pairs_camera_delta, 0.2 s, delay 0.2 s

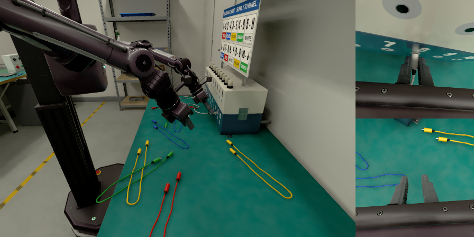R 37 22 619, 47 56 68, 61 35 -71, 24. L 179 -39 913, 58 80 13, 0 16 -99, 11. Base. Camera 449, -2 -89 -46

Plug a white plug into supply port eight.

R: position x=+1 y=+1 z=+0 rotation rx=+0.0 ry=-0.1 rz=+0.1 | L: position x=+7 y=-1 z=+0 rotation rx=+0.0 ry=-0.1 rz=-0.8 grip=-11
